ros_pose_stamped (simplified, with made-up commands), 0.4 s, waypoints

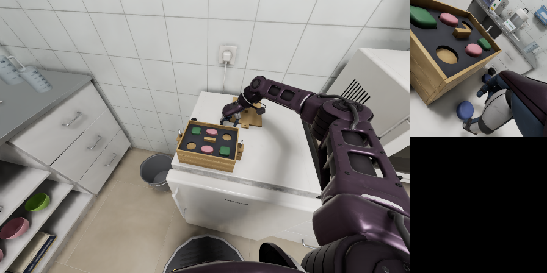R 565 -195 44, 0 0 -100, 14 99 0, 28, tips 12 11 105, 13 68 106, 5 36 62, -8 34 55, -18 33 50. Base. Camera 127 -15 513, 63 -11 -77, -17 -99 0
pose: {position: {x: 0.5651, y: -0.1948, z: 0.0443}, orientation: {x: -0.072, y: -0.997, z: 0.001, w: 0.000}}
gripper: {position: 0.0279}
thumb: {thumb_x: 0.0124, thumb_y: 0.0114, thumb_z: 0.1047}
index: {index_x: 0.0125, index_y: 0.0675, index_z: 0.1056}
middle: {middle_x: 0.0051, middle_y: 0.0361, middle_z: 0.0620}
ring: {ring_x: -0.0080, ring_y: 0.0341, ring_z: 0.0553}
little: {little_x: -0.0182, little_y: 0.0327, little_z: 0.0502}
base: {forward: 0.0000, left: 0.0000, turn_left: 0.000}

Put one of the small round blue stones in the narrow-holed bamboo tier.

pose: {position: {x: 0.5653, y: -0.1949, z: 0.0157}, orientation: {x: -0.073, y: -0.997, z: 0.004, w: 0.000}}
gripper: {position: 0.0185}
thumb: {thumb_x: 0.0124, thumb_y: 0.0183, thumb_z: 0.1047}
index: {index_x: 0.0126, index_y: 0.0598, index_z: 0.1056}
middle: {middle_x: 0.0051, middle_y: 0.0362, middle_z: 0.0619}
ring: {ring_x: -0.0080, ring_y: 0.0341, ring_z: 0.0549}
little: {little_x: -0.0176, little_y: 0.0325, little_z: 0.0496}
base: {forward: 0.0002, left: 0.0000, turn_left: 0.000}
